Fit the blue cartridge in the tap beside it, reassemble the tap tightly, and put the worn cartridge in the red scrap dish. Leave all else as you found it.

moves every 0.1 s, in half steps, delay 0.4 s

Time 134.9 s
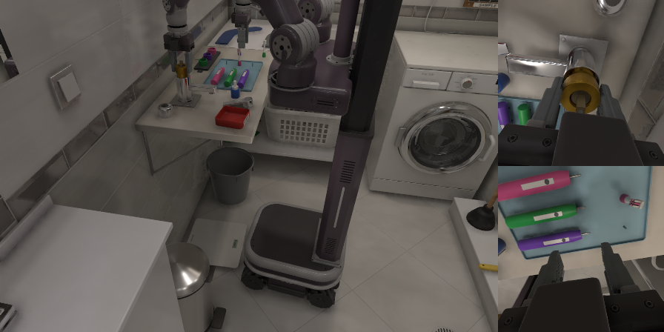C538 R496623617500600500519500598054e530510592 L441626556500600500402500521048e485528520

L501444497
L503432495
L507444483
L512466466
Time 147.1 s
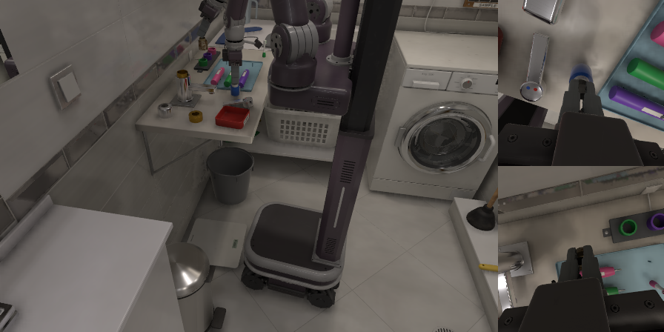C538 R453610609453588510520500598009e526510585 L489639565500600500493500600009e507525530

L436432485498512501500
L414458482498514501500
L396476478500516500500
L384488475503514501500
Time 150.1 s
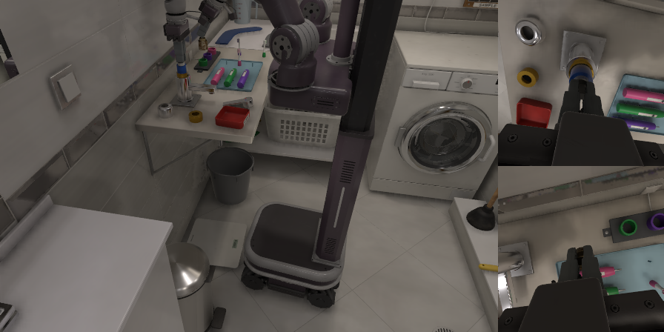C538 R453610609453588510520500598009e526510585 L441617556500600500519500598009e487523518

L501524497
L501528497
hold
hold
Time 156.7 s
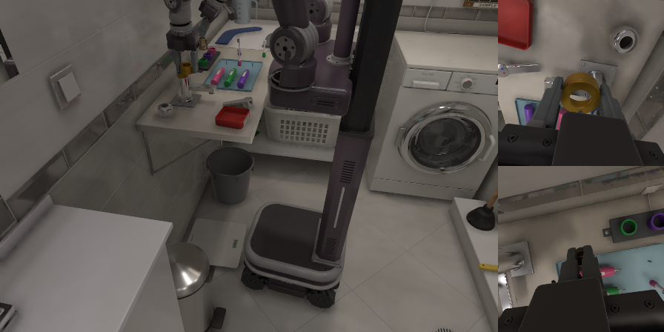C538 R453610609453588510520500598009e526510585 L449615537502599511402500520048e493513503

L491528528
L499544509
L502544499503500501500
L501534497
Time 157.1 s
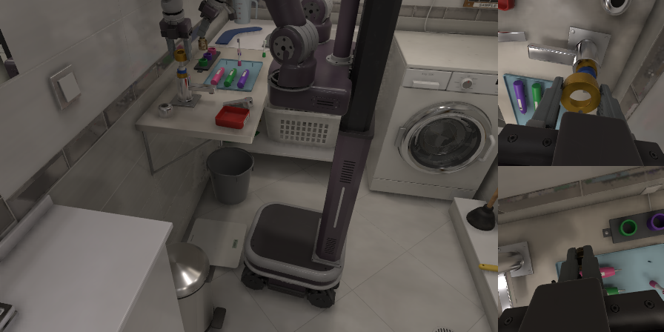C538 R453610609453588510520500598009e526510585 L442612553504599516402501520048e489517510

L501526497
L499520498
L501516497
L499512498
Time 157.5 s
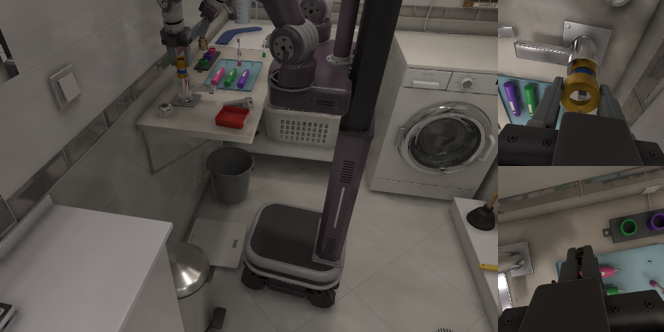C538 R453610609453588510520500598009e526510585 L442620555504598517402500520048e486522513

L501508504
L503502508498500501500
L504500505490500501500
L503502503482500504500
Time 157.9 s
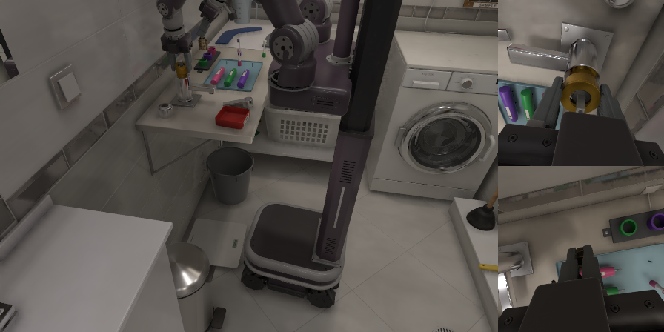C538 R453610609453588510520500598009e526510585 L441625555504598517402500520048e484525514

L503504501478500505500
L502506499480500504500
L502506499489500504500
L502500499
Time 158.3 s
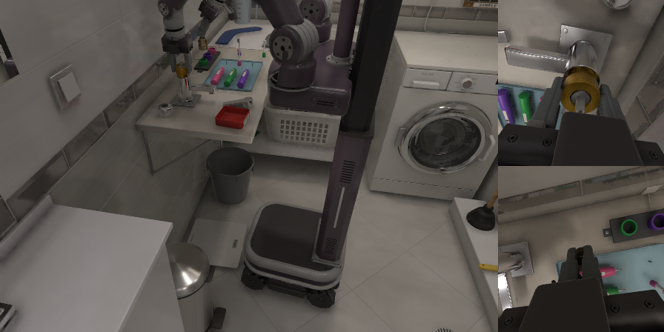C538 R453610608453588510520500598009e526510585 L441626556503599512402500520048e484526516

hold
hold
L502500499500546500500
L502500499500594500500
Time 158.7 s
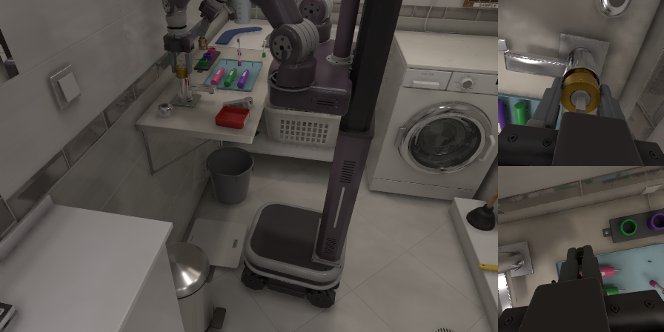C538 R453610609453588510520500598009e526510585 L441627556500600500402500520048e484528520

L502500499500614500500
L502500499500614500500
L502500499498614501500
L502502499498614501500
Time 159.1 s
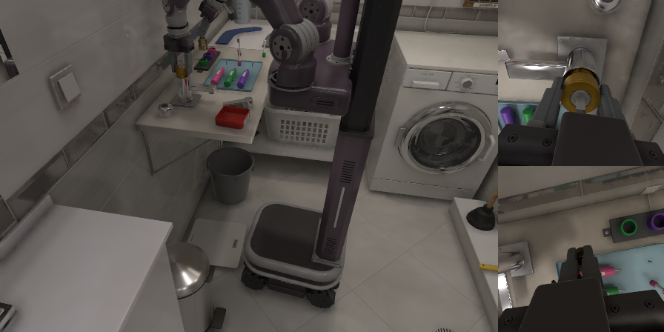C538 R453610609453588510520500598009e526510585 L441627556500600500414500551048e484528520

L502502499500612500500
L502502499498614501500
L502502499498614501500
L502502499498612501500
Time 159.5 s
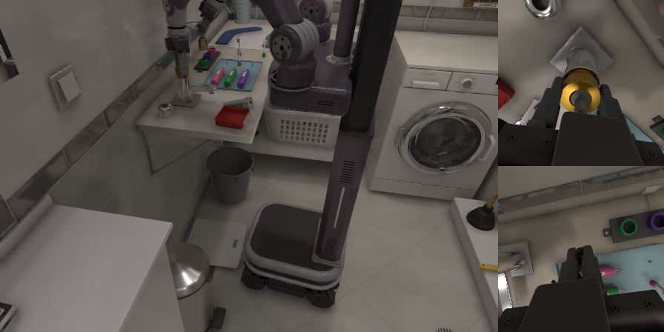C538 R453610609453588510520500598009e526510585 L441627556500600500471500596048e484528520

L502502499498612501500
L502502499498612501500
L502502499498614501500
L502502499498614501500
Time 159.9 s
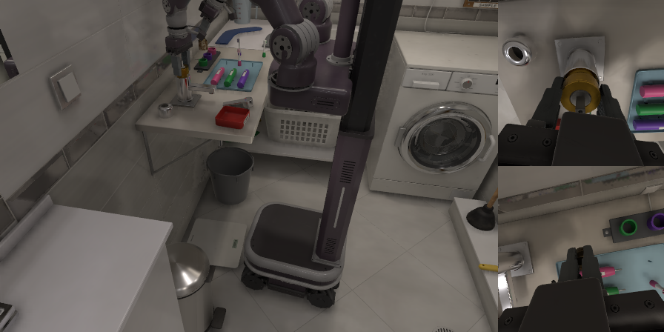C538 R453610609453588510520500598009e526510585 L441627556500600501552499585048e484528520

L502502499498612501500
L502502499498612501500
L502502499499614503500
L502502499499614503500
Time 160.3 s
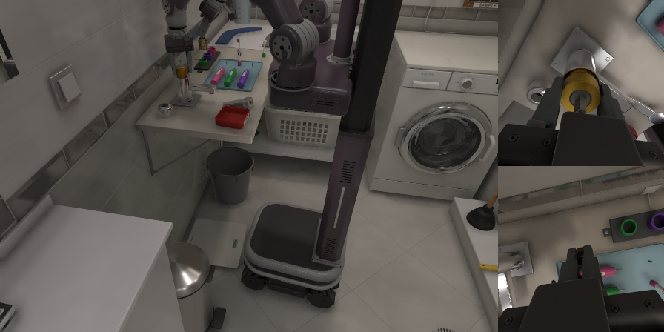C538 R453610609453588510520500598009e526510585 L441627556501600501598499517048e484528520

L502502499499612503500
L502502499498614501500
L502502499500614500500
L502502499500606500500
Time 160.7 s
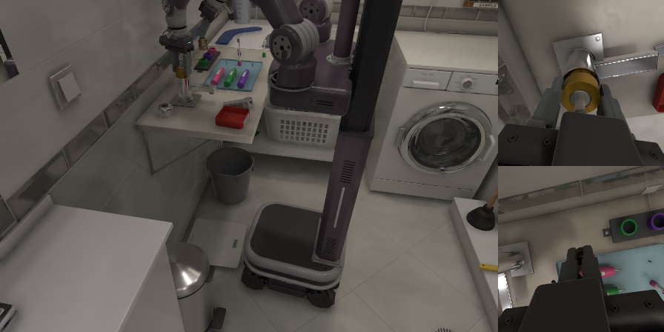C538 R453610609453588510520500598009e526510585 L441627556501600500579500438048e484528520

L502502499500566500500
L502502499500524500500
hold
hold
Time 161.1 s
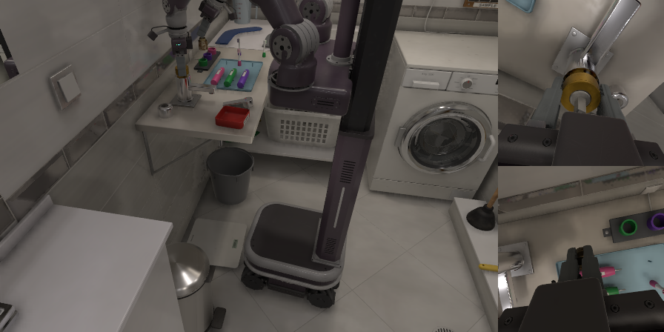C538 R453610609453588510520500598009e526510585 L441627556500600500506500400048e484529520

L502498499500500500500
hold
hold
hold
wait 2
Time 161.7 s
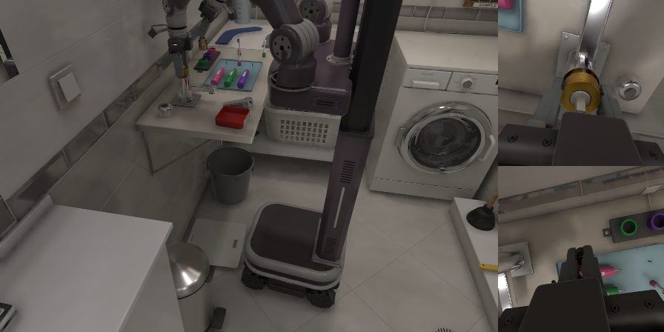C538 R453610609453588510520500598009e526510585 L441627556500600500486500401048e484528520

hold
hold
L502498499500500500510
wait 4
L501500497500470500500
L501502497500424500500
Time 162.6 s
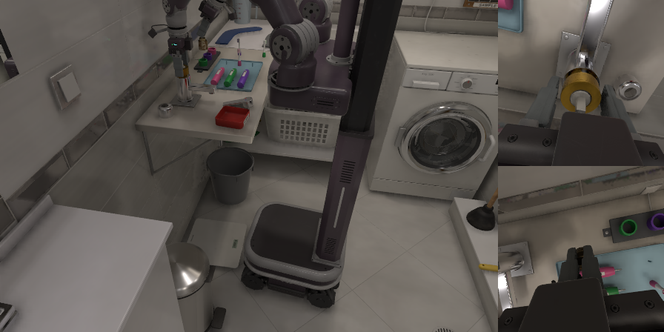C538 R453610609453588510520500598009e526510585 L441627556500600500486500401058e484528520

L501500497501396502500
L501498497501388502500
L503498497500388500500
L501498497500388500500
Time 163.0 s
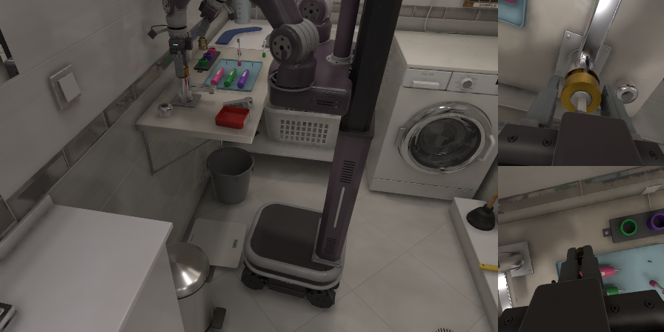C538 R453610609453588510520500598009e526510585 L441628556500600500512500401058e484529521

L502498499500388500500
L502498499502388499500
L502498499503386501500
L501498497501386502500
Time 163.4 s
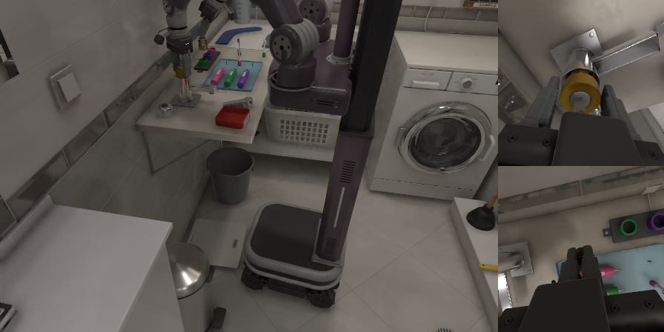C538 R453610609453588510520500598009e526510585 L441628556500600500582500443058e484529521

L503498497500388500500
L501498497500388500500
L501498497500388500500
L502498499502386499500
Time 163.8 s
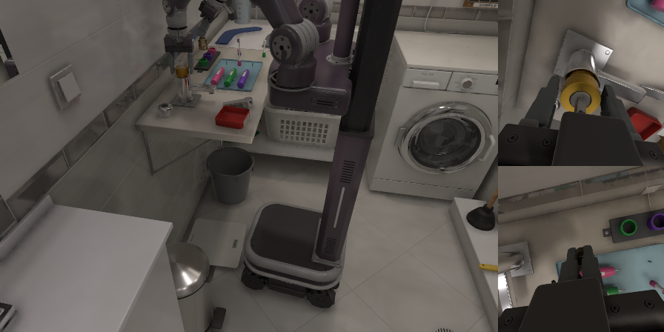C538 R453610609453588510520500598009e526510585 L441628556500600500599500513058e484529520

L502498499503386501500
L501498497501388502500
L501498497500388500500
L502498499502388499500
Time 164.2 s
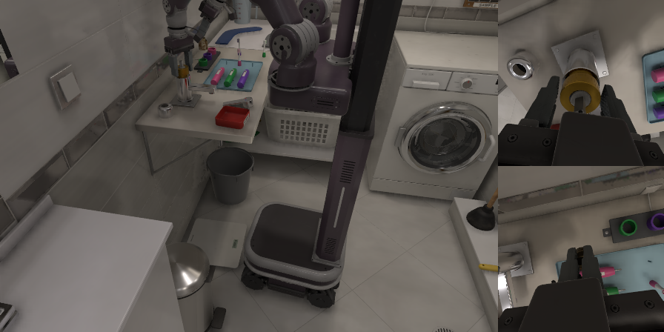C538 R453610609453588510520500598009e526510585 L441628556500600500547500588058e484529521

L502498499503388501500
L501498497501388502500
L501498497500388500500
L501498497500386500500
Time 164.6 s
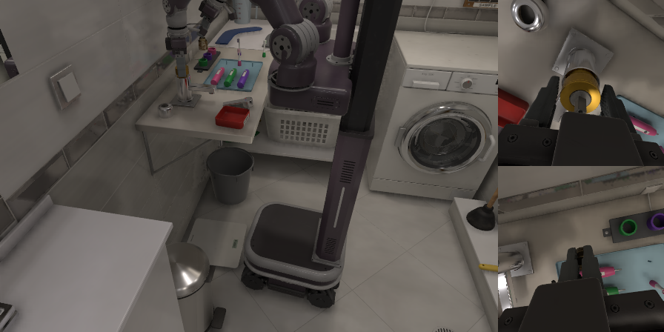C538 R453610609453588510520500598009e526510585 L441627556500600500476501597058e484529521

L501498497501388502500
L502496499501388502500
L502496499503388501500
L502498499503388501460
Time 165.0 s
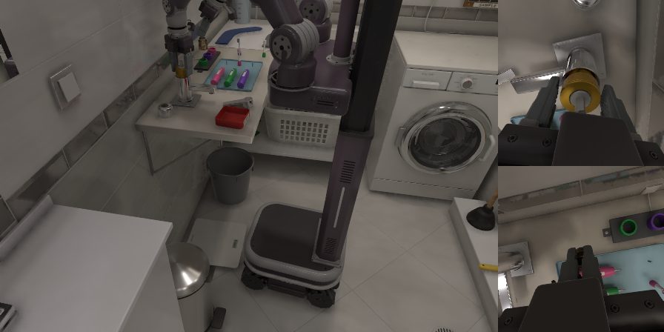C538 R453610609453588510520500598009e526510585 L441627556500600500411501547058e484529521

L501498497500416500460
L501498497500462500460
L503498497500492500490
L503498497500500500490
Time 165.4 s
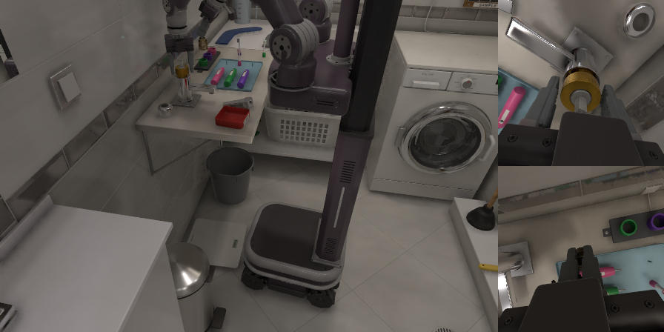C538 R453610609453588510520500598009e526510585 L441627556500600500406500465057e484528520

L503498497500530500490
L503498497500574500500
L501498497500604500500
L501498497500612500500
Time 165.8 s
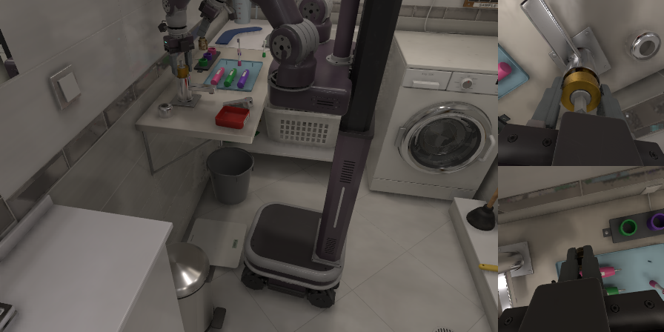C538 R453610609453588510520500598009e526510585 L441627556500600500419500441048e484528520

L501498497500614500500
L501498497498614501500
L501498497498612501500
L501498497498614501500
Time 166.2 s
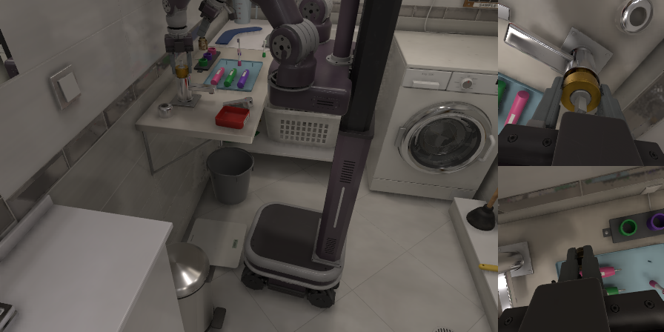C538 R453610609453588510520500598009e526510585 L441627556500600500400500493048e484528520

L501498497497612499500
L501498497497614499500
L501498497498612501500
L501498497498612501500
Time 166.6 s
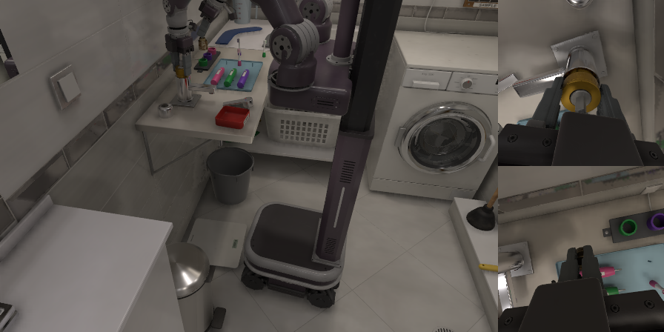C538 R453610609453588510520500598009e526510585 L441627556500600500429500570048e484528520

L499498498498614501500
L499498498498612501500
L500498500498612501500
L500498500496612501500
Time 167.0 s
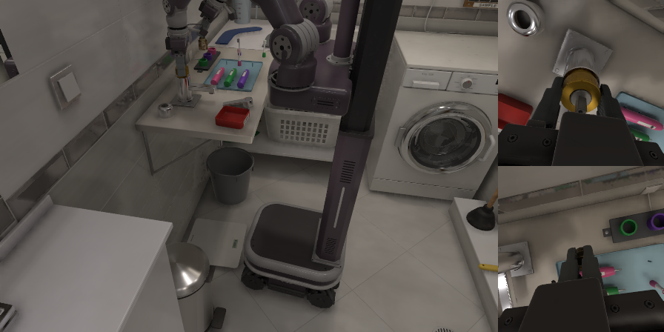C538 R453610609453588510520500598009e526510585 L441627556500600501505499600048e484528520

L500498500498614501500
L500498500499612503500
L500498500499612503500
L502498499499614503500
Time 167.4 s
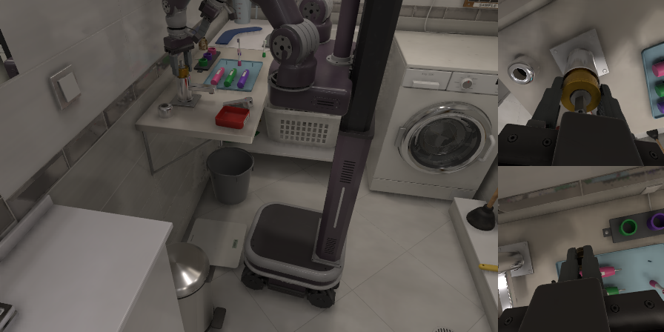C538 R453610609453588510520500598009e526510585 L441627556501600501578499563048e484529520

L502498499501614502500
L502498499501612502500
L502498499501612502500
L502498499500614500500
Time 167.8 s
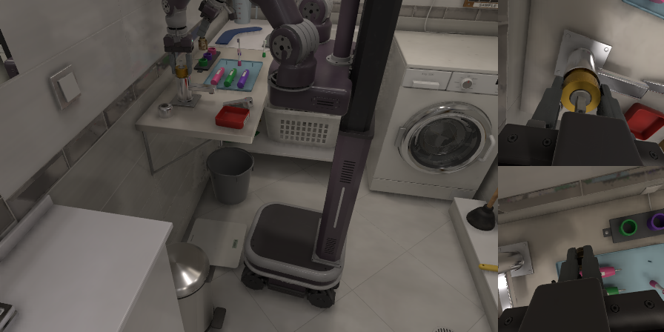C538 R453610609453588510520500598009e526510585 L441627556501600500599499484048e484529520

L502498499500614500500
L502498499500612500500
L502498499500582500500
L504498499500538500500
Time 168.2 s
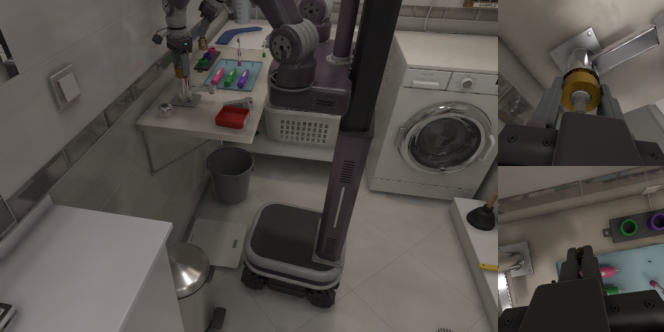C538 R453610609453588510520500598009e526510585 L441628556501600500544500410048e484529520

hold
hold
L504498499500500500510
hold
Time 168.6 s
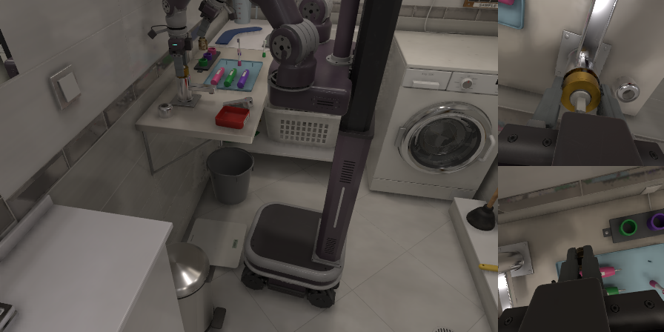C538 R453610609453588510520500598009e526510585 L441628556500600500488500401048e484529520

hold
L501498497500470500500
L499498498501424502500
L499498498501396502500
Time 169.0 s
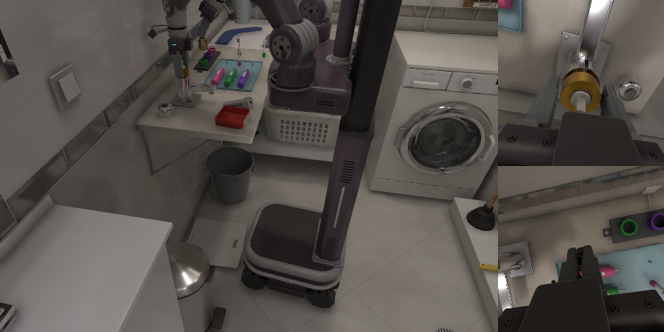C538 R453610609453588510520500598009e526510585 L441628556500600500486500401058e484529520

L501498497500390500500
L503498497500386500500
L502498499500388500500
L502498499503388501500
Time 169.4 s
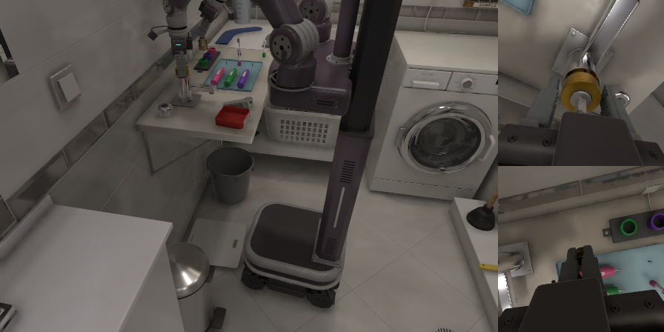C538 R453610609453588510520500598009e526510585 L441628556500600500522500403058e484529520

L501498497503388501500
L501498497500386500500
L502498499500386500500
L502498499500388500500
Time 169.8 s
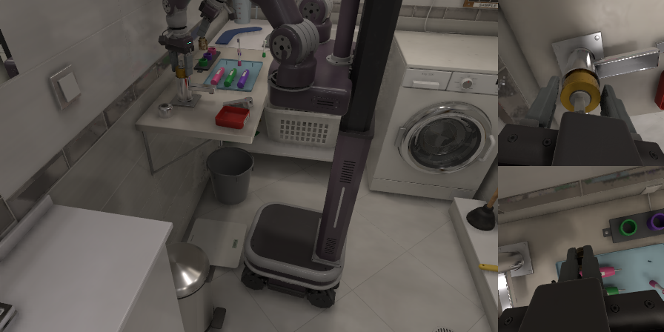C538 R453610609453588510520500598009e526510585 L441627556500600500587500452058e484529521

L501498497502388499500
L501498497503386501500
L501498497501386502500
L502498499500388500500
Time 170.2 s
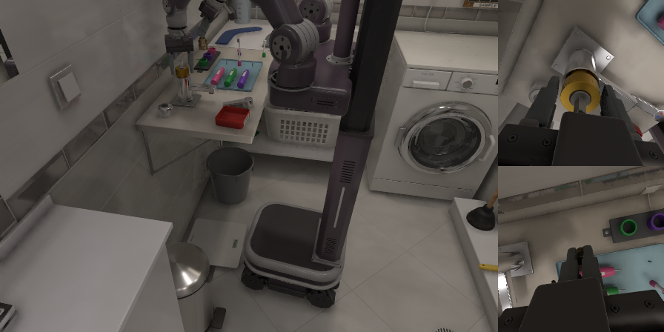C538 R453610609453588510520500598009e526510585 L441627556500600499590500543058e484529521

L502498499502388499500
L501498497502388499500
L501498497500388500500
L501498497501386502500
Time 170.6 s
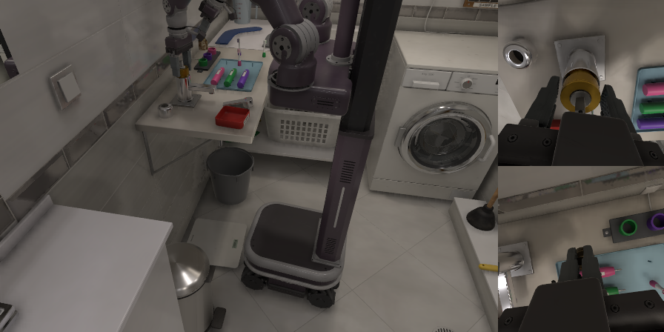C538 R453610609453588510520500598009e526510585 L441627556500600500528500596058e484529521

L504500499501388502500
L504498499500388500500
L501498497502386499500
L499498498503388501500
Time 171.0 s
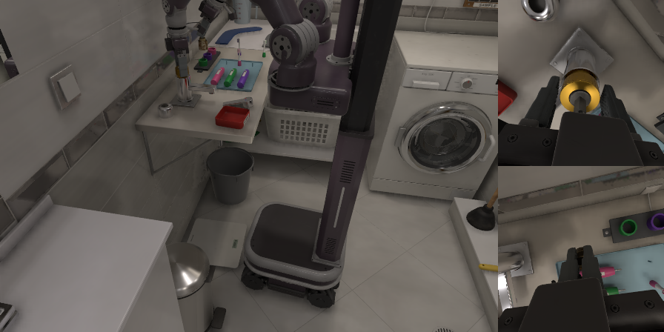C538 R453610609453588510520500598009e526510585 L441627556500600500456500590058e484529520

L501498497501388502500
L502498499500388500500
L502498499500388500460
L501498497501416502460
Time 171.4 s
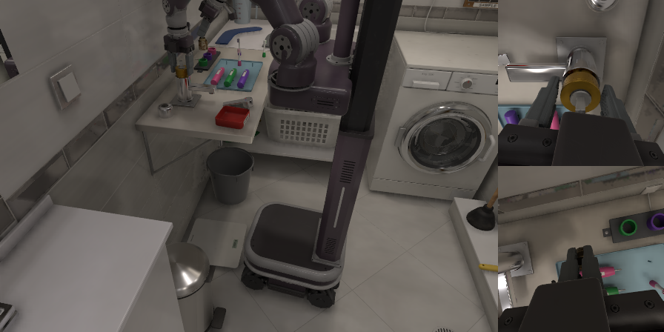C538 R453610609453588510520500598009e526510585 L441628556501600500404501527058e484529520

L503498497501462502460
L503498497500492500490
L503498497500500500490
L503498497500530500490
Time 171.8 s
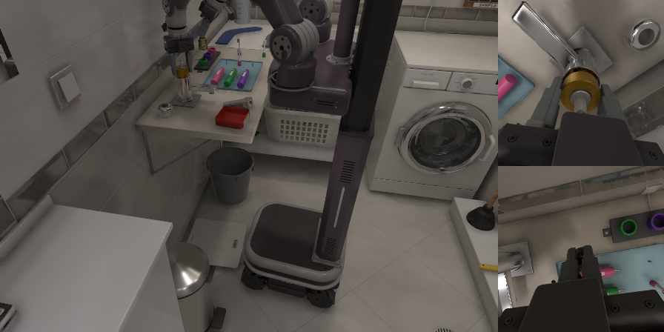C538 R453610609453588510520500598009e526510585 L441627556500600500414500449048e484529520

L503498497500576500500
L503498497500604500500
L501498497498612501500
L501498497498614501500
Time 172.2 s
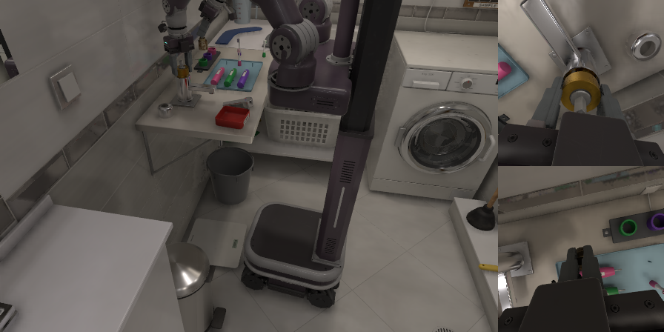C538 R453610609453588510520500598009e526510585 L441627556500600500418500443048e484529520

L501498497500614500500
L501498497500614500500
L501498497498612501500
L501498497498614501500
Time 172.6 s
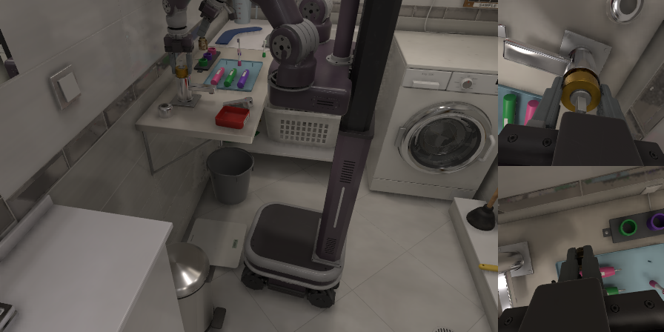C538 R453610609453588510520500598009e526510585 L441628556500600500401500514048e484529520

L501498497498614501500
L501498497498612501500
L499498498497612499500
L499498498497612499500
